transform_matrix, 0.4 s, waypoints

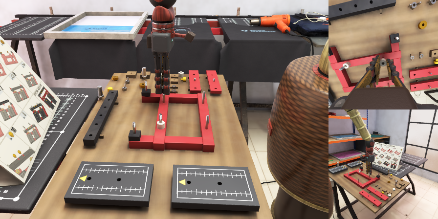R 538 -39 98, 0 0 -100, 0 -100 0, 19. Camera 370 729 461, 18 -85 -50, -98 -21 -1
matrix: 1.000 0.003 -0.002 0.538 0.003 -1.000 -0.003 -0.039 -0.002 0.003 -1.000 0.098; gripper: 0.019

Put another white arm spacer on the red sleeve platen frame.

matrix: 1.000 0.000 -0.001 0.538 0.000 -1.000 -0.001 -0.039 -0.001 0.001 -1.000 0.067; gripper: 0.014
